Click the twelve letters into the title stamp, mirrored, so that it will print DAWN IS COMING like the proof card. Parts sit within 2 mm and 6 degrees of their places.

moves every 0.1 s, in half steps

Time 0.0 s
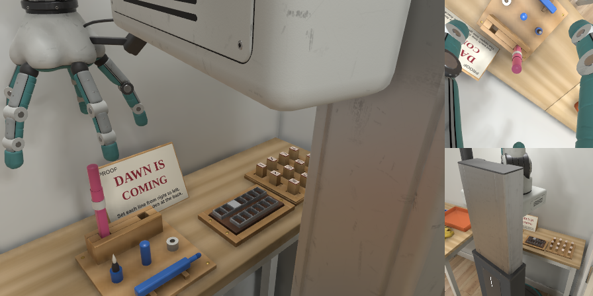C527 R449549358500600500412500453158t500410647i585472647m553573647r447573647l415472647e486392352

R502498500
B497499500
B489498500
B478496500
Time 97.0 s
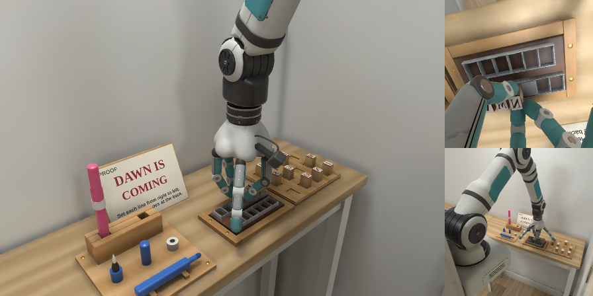C527 R508596389500600500409500542016t500485647i610464630m502516647r489513647l390464630e542450340

R502512500
hold
R504504499i502500499m504491500
R504500497m506486499
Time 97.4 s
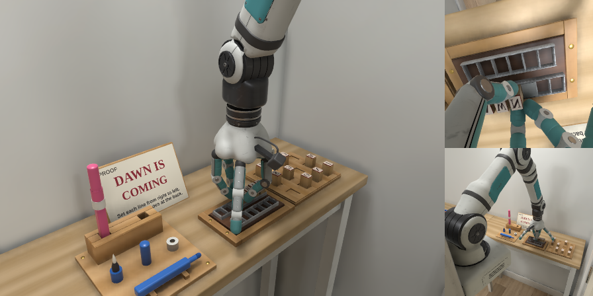C527 R508596389500600501409500542016t500485647i611464630m503516647r490513646l390464630e542450340

R502500498m506486499
Rm505486497
Rm500490497
Rm495497497
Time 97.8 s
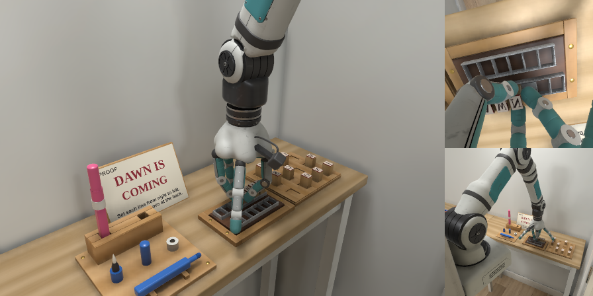C527 R508596389500600500409500542013t500485647i612464629m512499646r490513646l390464630e542450340

Rt500500497i499500500m505506501r501497497l500501500
Rt500490498i488503509m505506501r496506500
Rt500489498i486504511m505506501r496506500
Rt500488499m505506501r496507500l499499500
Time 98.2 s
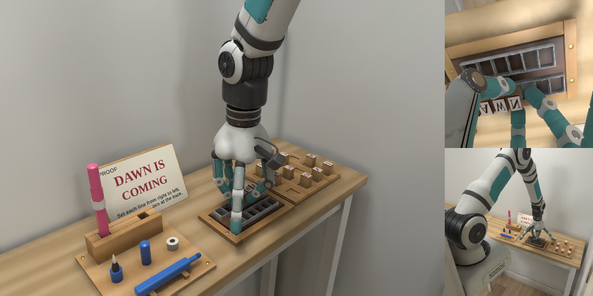C527 R508596389500600500409500542024t500477644i604466636m515504647r487517646l390465631e542450340

Rt500496501i494502504m502508500r499502500l499499499
Rt500501502m499510500r501499500
Rt500504502m497509500r502497501
hold
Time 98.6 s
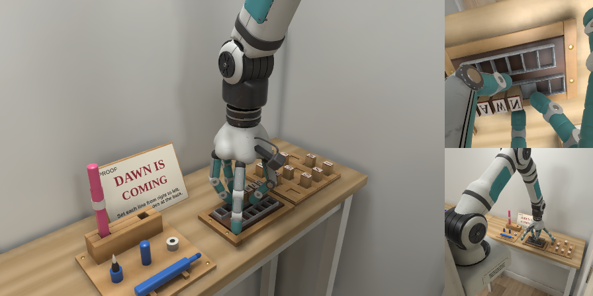C527 R508596389500600500409500542030t500474646i597468640m515514646r486518646l390464630e542450340

Rm499503500r502498500
Rm499502500r501499500
hold
hold
R504472499500502500500t500498500i485505506m502504500r497505500l528509516
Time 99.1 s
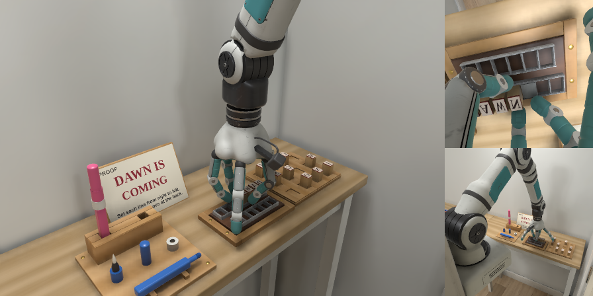C527 R508596389500600500409500542029t500476646i598468640m513518647r488516647l390464630e542450340

R507450505i481506506l532510516
R519450534500504500500i481506505l530510512
R533468560500504500500i486504502m501501500l518506504
R535484564500504500500i489504501l513504501
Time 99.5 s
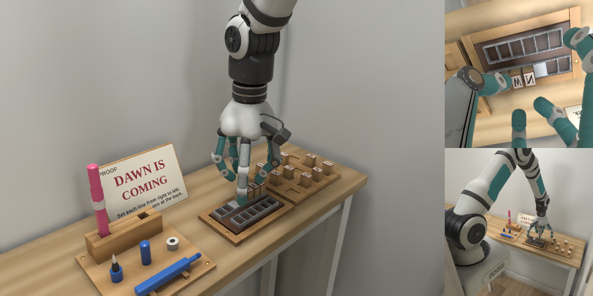C527 R512587395500600500410500544036t500474646i576475646m515521647r485521647l424475646e546446340

R530494552i489504500l511504501
R525498545500504500500i489504500l511504500
R526500543i489503500l511503500
R527502545500504500500i490503500l511503500
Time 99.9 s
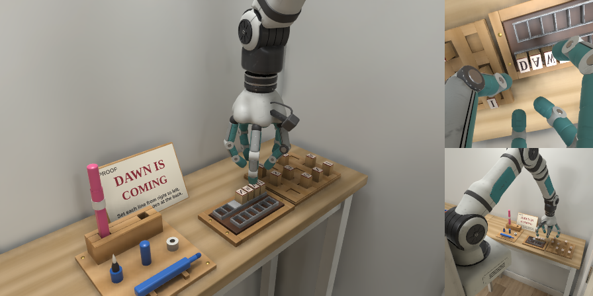C527 R517587406500600500411500546036t500474646i563480647m515521647r485521647l437480646e550449345

R525504545i490503500l511503500
R522512537500502500500i489504500l511504500
R516516528502502500500i489504500l511504500
R510518515502502500500i489504500l511504500
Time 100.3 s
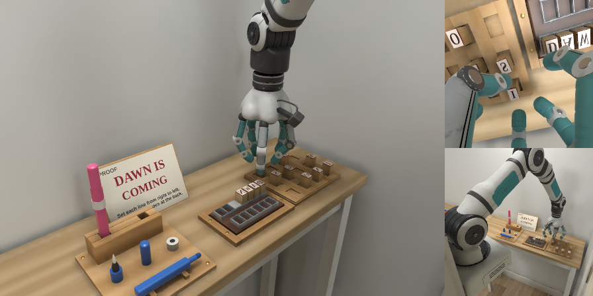C527 R522589415500600500412500548036t500474646i550484647m515521647r485521647l450484646e552454349

R505518505500502500500i489504500l511504500
R502510502500502500500i489504500l511504500
R502502500i489503500l511504500
Ri489503500l511503500
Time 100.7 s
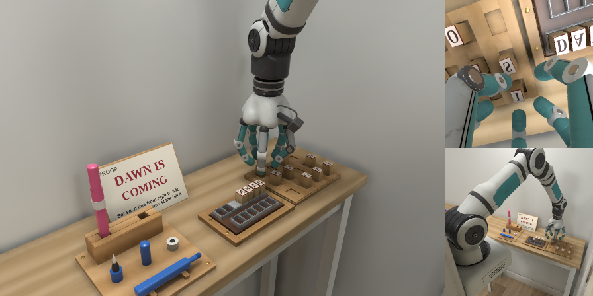C527 R522592416500600500413500549036t500474646i537488647m515521647r485521647l463488647e552457350

Ri488503500l511503500
Rt500504499i496501498m496495498r504495498l504501498
R497506505t500501500i499500500m499499500r501499500l501500500
R493514507500502502500t500504500i498501500m498497500r502497500l502501500
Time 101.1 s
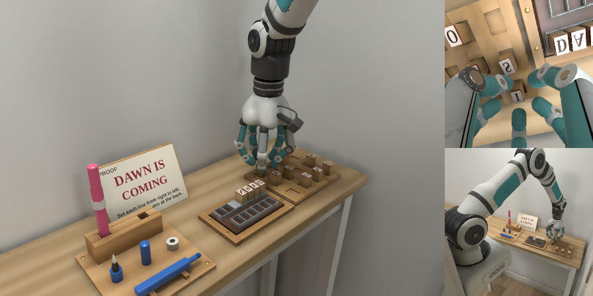C527 R522593416500600500413500549031t500476646i529490646m514519646r487519646l472491646e551457351

R495520505t500506501i494502501m497496501r503495501l506502501
R498522502t500509500i491503500m495493500r505492500l509503500
R502514500t500505500i489504500m497496500r503496500l510503500
Rt500505500i489504500m497496500r504495500l511504500
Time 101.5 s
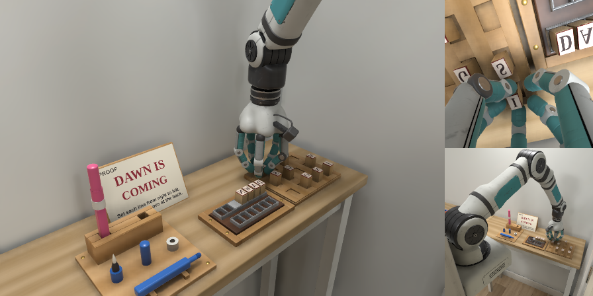C527 R521597417500600500413500550019t500483647i521493647m510514647r490515647l479493647e550461352

Rt500505498i494502497m496494497r505493496l506502497
Rt500517490i481506486m487482486r514479484l519506486
Rt500524483i474508478m482475476r519471473l527509477
R500494500t500518488i486505489m488485486r513477482l518506487
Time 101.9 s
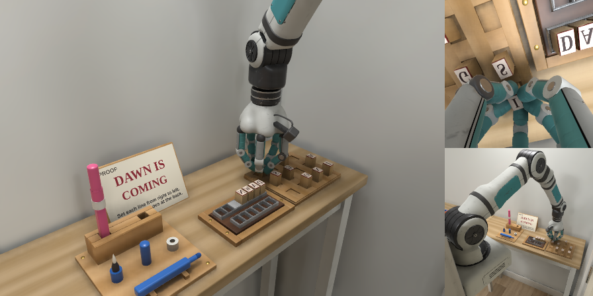C527 R521597417499600500413500550011t500485646i510496641m507508643r493514646l485495644e551461352

R502482500t500520487i487505490m487484486r513475481l520506486
R502472498t500521486i485505489m486483485r513474479l521506485
R501460496r513473479
R497454490m486483484r513473478l522506484
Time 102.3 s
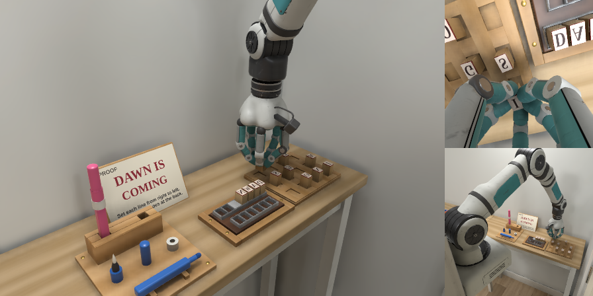C527 R521592417499600500413499550011t500485646i510496641m507508643r493513646l485495644e551457351

R483462466500498498500
R469476440
R459488423
R456496415t500522485i485506489m486484485r512472478
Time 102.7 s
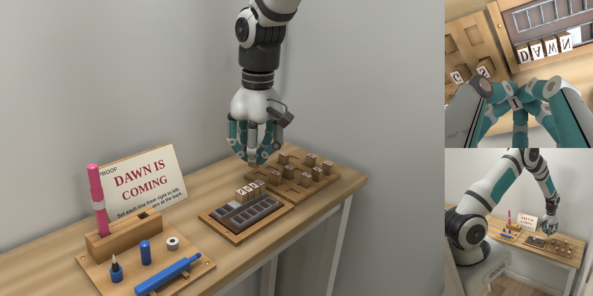C527 R514586406500600500413500549011t500485646i510496641m507508643r493513646l485495644e548449344

R456500415500498500500
R458498419
R464498430
R472502443498498500500t500523484m486483484r512471476
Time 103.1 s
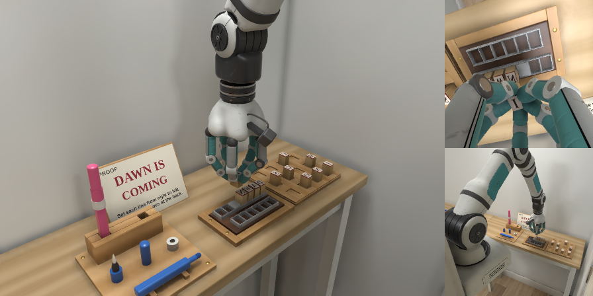C527 R505586388501600501413500548011t500485646i510496641m507508643r493513646l485495644e542444336

R480506460i484506488m485483484r512470476l523506484
R488508475t500524483m485483483r513469475l524507482
R498506488i483506487m485482483r513469474
Rt500525482m484482482r514468473l525507481
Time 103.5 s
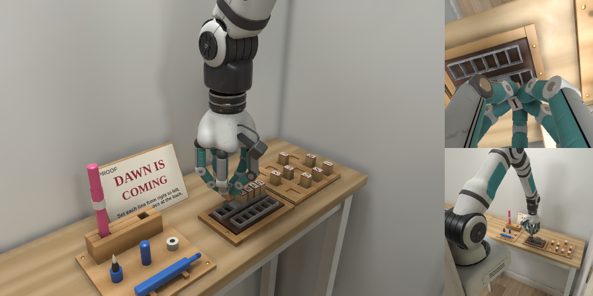C527 R501588382501600500412501548011t500485646i510497641m506508643r492513646l485495644e540444334

R502498500t500526481i482507486m484481481r514468472l526507480
Ri481507485r514467471l527508480
Ri498501497m496495495l510503493
Ri507498500m503504500l493498500
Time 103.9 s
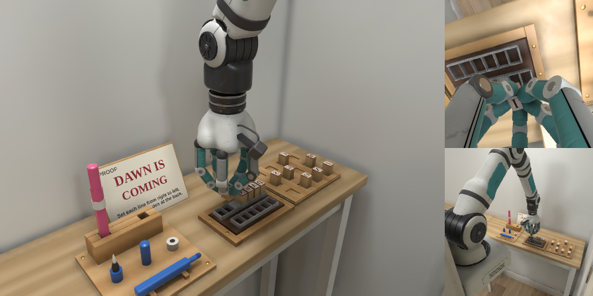C527 R501588383501600500412501548011t500485646i511496641m507509643r493513646l484495644e540444334

Ri507498500m504505500l490497502
Ri516495507m503505499l483494506
Rt500526481i516495507m501502500l483494506
Ri516494506m498498500l483494504
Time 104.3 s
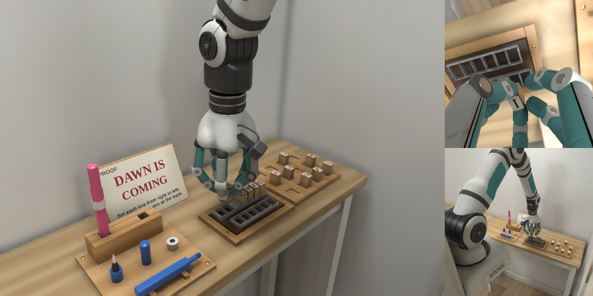C527 R501588383501600500412501548015t500485646i527491647m510513643r493513646l467489650e540444334

Ri517494505m497497501l482494503
Ri517494504l482494502
Ri518494503l482494501
Ri518494501m498497500l482494500
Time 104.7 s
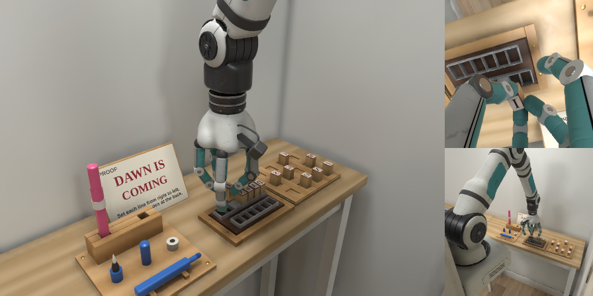C527 R501588383501600500412501548013t500485646i547484652m508511644r493513646l445482652e540444334

Ri518494500m497496499l482494498
Ri518494499m496495499l482494497
hold
Ri508498496m499500498l489497496
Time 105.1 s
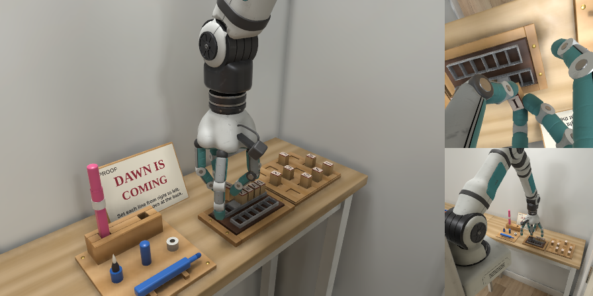C527 R501588383501600500412501548012t500485646i566478651m508509645r493513646l426476650e540444334

Ri518495495m500502498l482495494
Ri518495495m501505499l482495493
Ri518494494m499503498l483494492
Ri517494493m497501499l484494491
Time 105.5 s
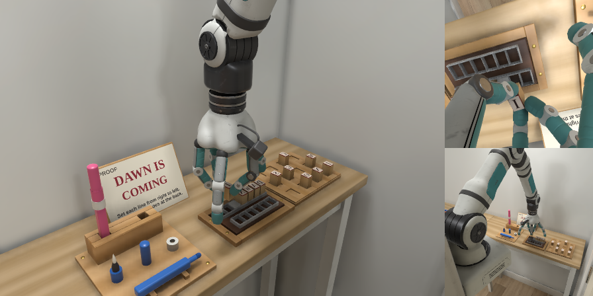C527 R501588383501600500412501548014t500485645i586472645m508512643r493513646l406470642e540444334

Ri517494492m496498499l484495490
Ri516495490m496495499l485495489
Ri516495489m496493500
Ri513496490m497492499
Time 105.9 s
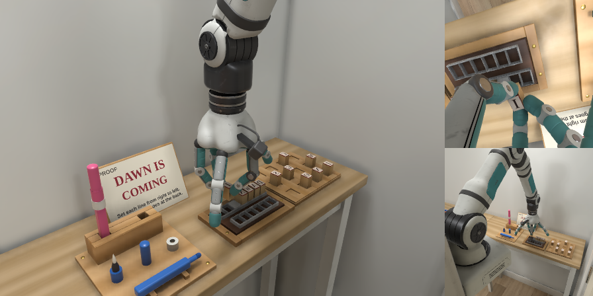C527 R501588383501600500412501548012t500485645i606465633m507510645r493513646l390464630e540444334

Rm497492498
hold
hold
R504512501500510502500
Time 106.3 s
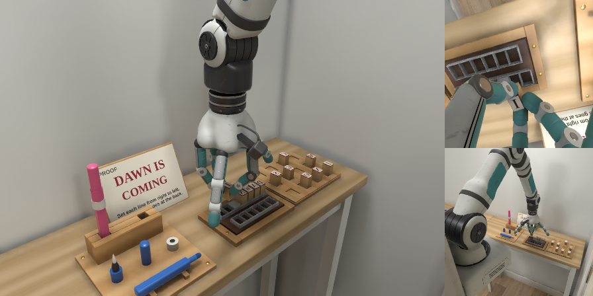C527 R501588383500600500412500548011t500485645i610464630m508506645r493513646l389464630e540444334

R505526503502520502500
R504526501
R502520500500504500500
R502512500
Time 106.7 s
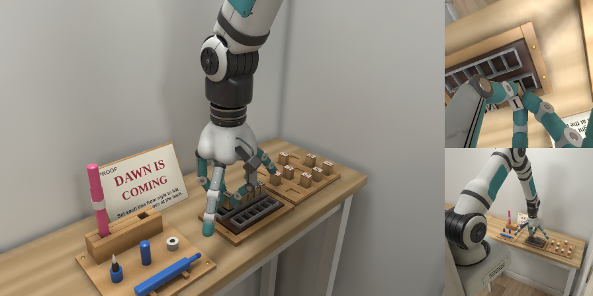C527 R502594383500600500417500556011t500485645i610464630m508506645r493513646l389464630e538448336

R502508500
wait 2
R502500500
hold
R502502500
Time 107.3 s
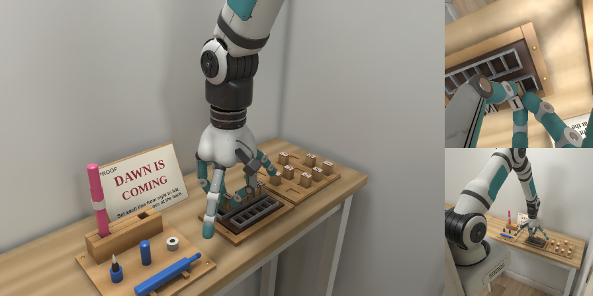C527 R502595383500600500417500556011t500485645i610464630m508506645r493513646l389464630e538448337

R502506500
R502512500
R502516500
R502518498
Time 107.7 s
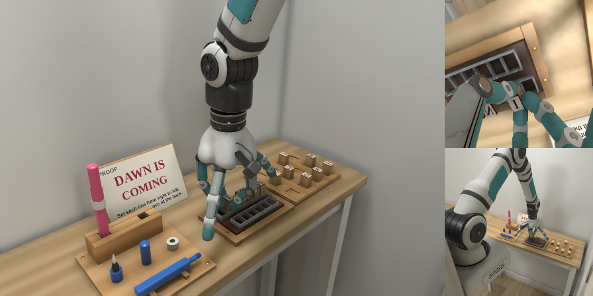C527 R502596383500600501417500556010t500485645i610464630m508505645r493513645l389464630e538449337

R502516498
hold
R504508499
R504498499
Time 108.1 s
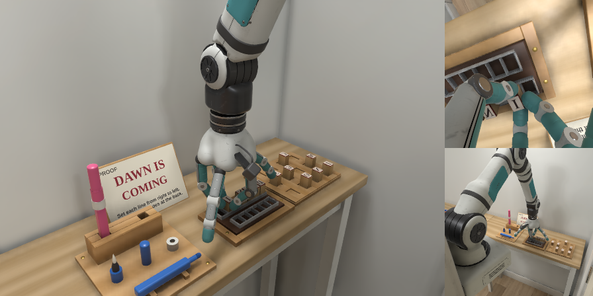C527 R501596383500600501417500556011t500485645i610464630m509505645r493513645l389464630e538450337

hold
hold
Rt500510493i495502505m505506500r506482488
Rt500487500i489504509r496506500
Rt500490497i488504509m505506500r495506500
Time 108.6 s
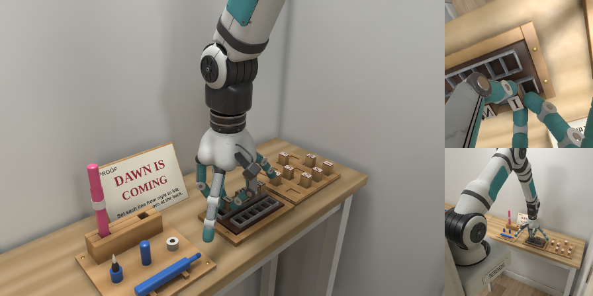C527 R501596383500600501417500556016t500482645i606466634m511509644r492514645l389464630e538450337

Rt500489498m504507500r495506500
Rt500497500m504507499r496505500l500501500
Rt500501503m501506501r499500501
Rt500503503r500498501
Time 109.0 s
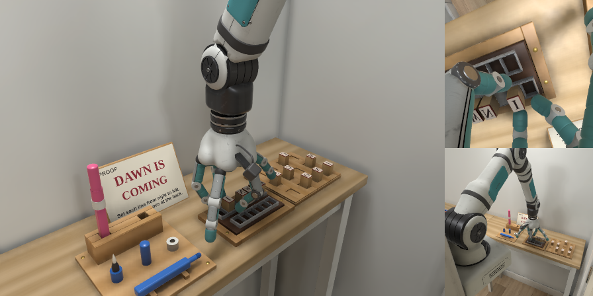C527 R502597383500600500417500556032t500474644i598468640m515516644r488520645l390465630e538450337

Rt500502502m498502502r501497501
Rl499499500
Rr500499501
hold
Rl501500500
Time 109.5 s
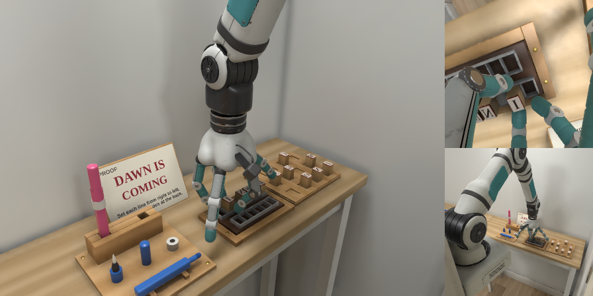C527 R502597383500600500417500556029t500476646i598468640m514518646r488517647l389464630e538450337

R502494498t500498501i485505507m502503501r497504500l523507515
R502472498t500498500i482506507l530510516
R507452503502498500500i482506505l529509513
R530452524502496498500i487504502l510503505
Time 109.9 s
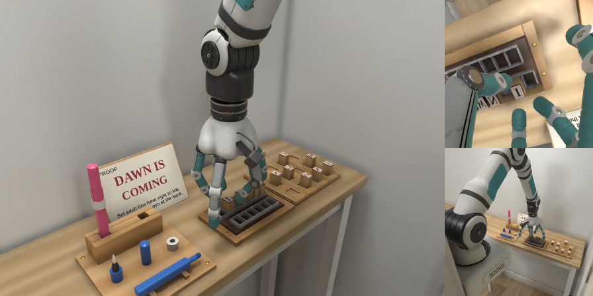C527 R502590384500600501416500555036t500474646i579474646m515521647r485521647l418473646e539446335

R553466543i489503500m500501500r499501500
R551482545502498498500i489503500
R541492534i489503500
R534498527502498498500i489504501
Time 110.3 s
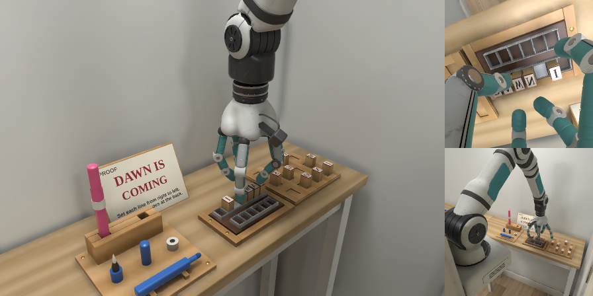C527 R512587393502600502415501553037t500474646i566478646m515521647r485521647l415472646e545444338

R534498527502498498500i489504500
R534498527i489504500
R534498527502498500500i489503500
R534498527502496500500i490503500
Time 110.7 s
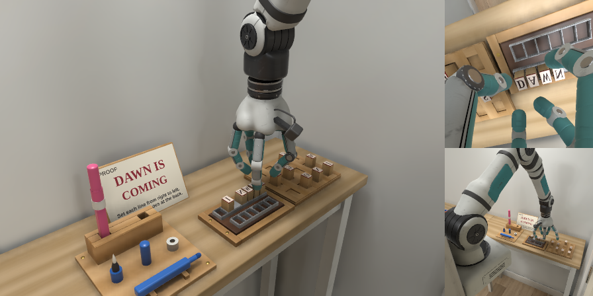C527 R519587399503600503414501552037t500474646i553483647m515521647r485521647l415472646e549445341

R534500527502498498500i489504500
R534504527502498498500i489504500
R532508528502498498500i489504500
R527512522502498498500i489504500
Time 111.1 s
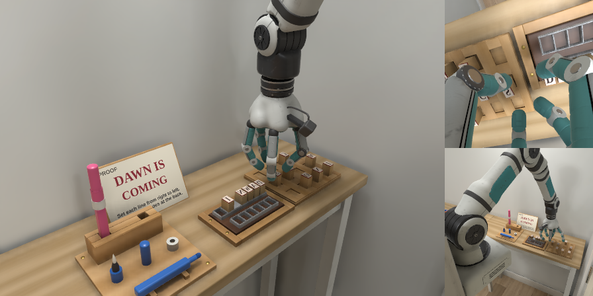C527 R526588405504600504414502550037t500474646i540487647m515521647r485521647l415472646e552447344

R520516515i489504500
R511518508502498500500i489503500
R507516503t500502499i496501498m498497498r502497498l506502502
R504508499t500512495i486504493m490485491r510485491l523508505
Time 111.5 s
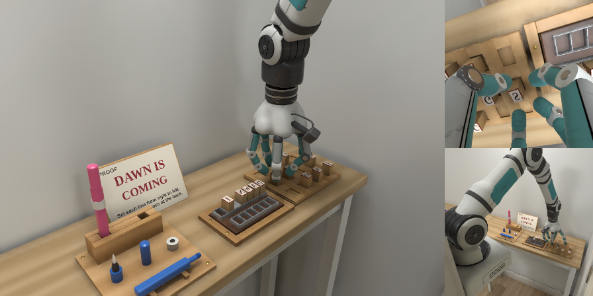C527 R528592407505600505413502549033t500475646i529491646m514520646r486520645l419473647e552450346

Rt500500501i498501500m501500500r499500500l503501500
Rt500496502i500500502l500500498
R502498500i502499503l497499497
Rr498504502l505502499
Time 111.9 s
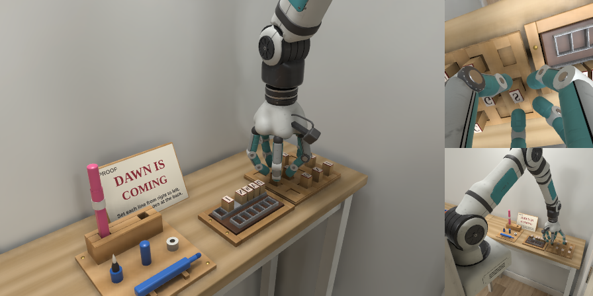C527 R528592407505600505413502549035t500474647i527491646m515520646r485520646l425476647e552450346

Ri498501500l508503499
Rl510503499
Rl510503500
Rl510503500
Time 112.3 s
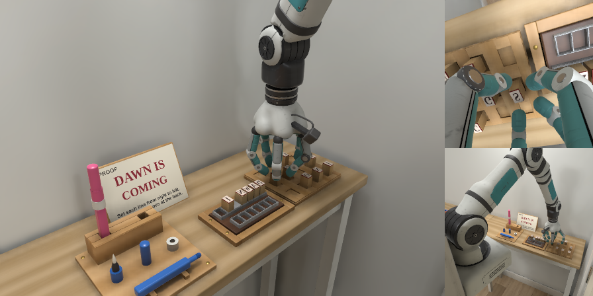C527 R528592407505600505413502549036t500474647i525492646m516521646r485521647l437479646e552450346

Rl510503500
Rl511504500
Rl511504500
Rl511504500
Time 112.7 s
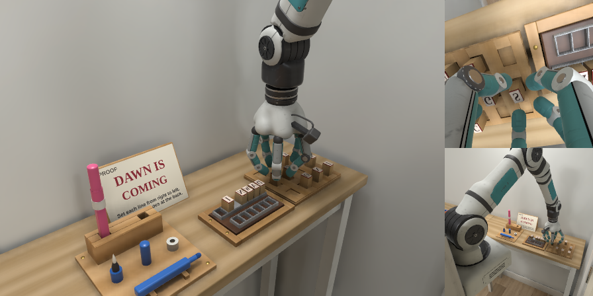C527 R528592407505600505413502549036t500474647i525492646m516521646r485521647l449484646e552450346

Rl511503500
Rl511503500
Rl511504500
Rl511504500
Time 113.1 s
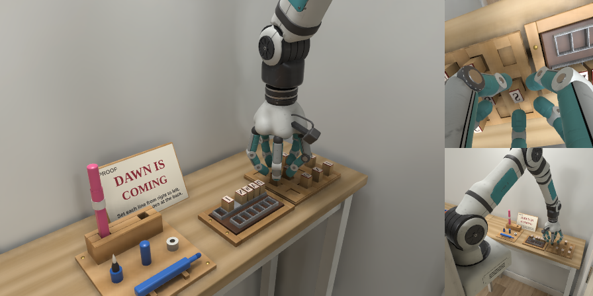C527 R528592407505600505413502549036t500474647i525492646m516521646r485521647l462488647e552450346

Rl511504500
Rl511503500
Rt500510496i487504494m491489494r508488494l512504495
Rt500499500i500500501m500501500r499500500l505501500
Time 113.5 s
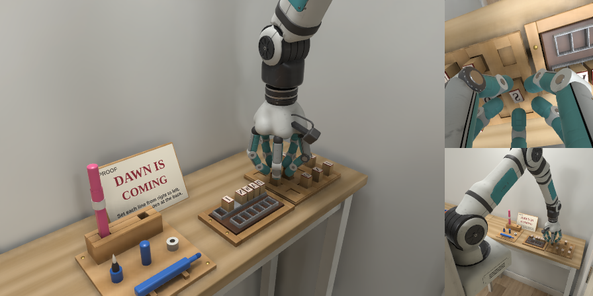C527 R528592407505600505413502549025t500478645i519494644m512516644r488516644l476492644e552450346

Rt500498501r498502501l501500501
Rt500495502
R500502502500492500500t500503501i499500501m499499502r501499501
R495510509500482500500t500507500i494502500m496494501r505494500l504501500
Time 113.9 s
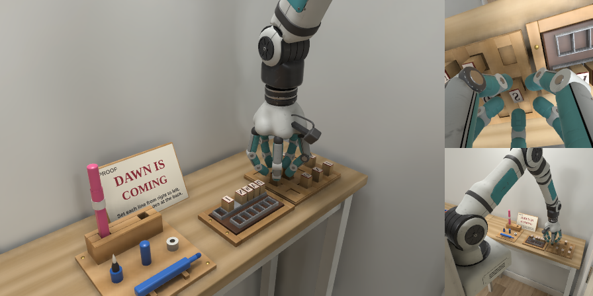C527 R528593408505600505411502546032t500476647i523493647m514520647r486519647l475492647e552450347

R495518509500482500500t500510500i490503500m494491500r507492500l507502500
R499522504500490500500t500506500i494502500m496495500r503496500l510503500
R502518500t500505500i494502500m496495500r503496500l510503500
Rt500501500r500499500l505502500
